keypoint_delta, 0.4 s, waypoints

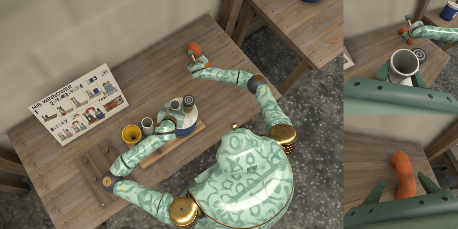R 143 1392 829, 4 65 76, 74 -53 42, 89. L 17 1210 463, 19 62 76, 97 -1 -24, 49. Base. Camera 1495, 0 94 33, 100 0 0

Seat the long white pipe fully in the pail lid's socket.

R500500500 L501500501522501494477501505 B500500500
